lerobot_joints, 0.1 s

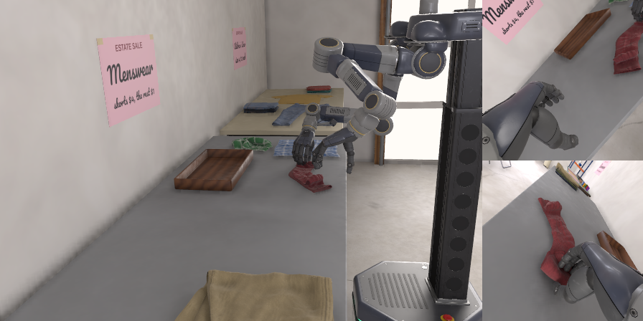R joints 5 14 5 80 43 -88 -83, 456 -130 778, 4 12 -99, 29 95 13, 31, tips 15 25 124, 21 71 125, 4 71 125, -13 69 122, -27 71 109. L joints 5 94 114 111 -58 -97 -140, 363 395 932, 8 -3 -100, -93 36 -8, 76, tips 15 -1 124, 21 -93 126, 4 -92 125, -13 -92 122, -27 -91 109. Torso joints 600. Base. Camera 422 1674 1357, 17 -94 -30, -99 -16 -5
{"right_j1.pos": 5.4, "right_j2.pos": 14.1, "right_j3.pos": 5.3, "right_j4.pos": 80.5, "right_j5.pos": 43.0, "right_j6.pos": -88.4, "right_j7.pos": -82.5, "right_grip.pos": 32, "right_thumb_x.pos": 15.3, "right_thumb_y.pos": 25.3, "right_thumb_z.pos": 123.6, "right_index_x.pos": 20.8, "right_index_y.pos": 70.8, "right_index_z.pos": 125.1, "right_middle_x.pos": 4.2, "right_middle_y.pos": 71.2, "right_middle_z.pos": 124.6, "right_ring_x.pos": -12.6, "right_ring_y.pos": 69.1, "right_ring_z.pos": 121.6, "right_little_x.pos": -27.3, "right_little_y.pos": 71.1, "right_little_z.pos": 109.2, "left_j1.pos": 4.6, "left_j2.pos": 94.5, "left_j3.pos": 114.4, "left_j4.pos": 110.5, "left_j5.pos": -57.6, "left_j6.pos": -97.5, "left_j7.pos": -140.4, "left_grip.pos": 79, "left_thumb_x.pos": 15.4, "left_thumb_y.pos": -1.3, "left_thumb_z.pos": 124.0, "left_index_x.pos": 20.8, "left_index_y.pos": -92.6, "left_index_z.pos": 125.6, "left_middle_x.pos": 4.0, "left_middle_y.pos": -92.4, "left_middle_z.pos": 125.2, "left_ring_x.pos": -12.9, "left_ring_y.pos": -92.4, "left_ring_z.pos": 121.6, "left_little_x.pos": -26.9, "left_little_y.pos": -90.9, "left_little_z.pos": 108.5, "t1.pos": 600.1, "forward.pos": 0.0, "left.pos": 0.0, "turn_left.pos": 0.0}

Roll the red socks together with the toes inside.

{"right_j1.pos": 5.3, "right_j2.pos": 14.3, "right_j3.pos": 5.3, "right_j4.pos": 79.8, "right_j5.pos": 43.2, "right_j6.pos": -88.3, "right_j7.pos": -82.6, "right_grip.pos": 22, "right_thumb_x.pos": 15.3, "right_thumb_y.pos": 31.3, "right_thumb_z.pos": 122.6, "right_index_x.pos": 20.7, "right_index_y.pos": 66.9, "right_index_z.pos": 124.1, "right_middle_x.pos": 4.2, "right_middle_y.pos": 70.0, "right_middle_z.pos": 124.8, "right_ring_x.pos": -12.6, "right_ring_y.pos": 67.1, "right_ring_z.pos": 121.6, "right_little_x.pos": -27.3, "right_little_y.pos": 69.1, "right_little_z.pos": 109.2, "left_j1.pos": 4.6, "left_j2.pos": 94.5, "left_j3.pos": 114.4, "left_j4.pos": 110.5, "left_j5.pos": -57.6, "left_j6.pos": -97.5, "left_j7.pos": -140.4, "left_grip.pos": 79, "left_thumb_x.pos": 15.3, "left_thumb_y.pos": -1.2, "left_thumb_z.pos": 124.0, "left_index_x.pos": 20.8, "left_index_y.pos": -92.5, "left_index_z.pos": 125.6, "left_middle_x.pos": 3.6, "left_middle_y.pos": -92.7, "left_middle_z.pos": 125.5, "left_ring_x.pos": -12.9, "left_ring_y.pos": -92.6, "left_ring_z.pos": 121.6, "left_little_x.pos": -27.6, "left_little_y.pos": -93.7, "left_little_z.pos": 107.2, "t1.pos": 599.9, "forward.pos": 0.0, "left.pos": 0.0, "turn_left.pos": 0.0}
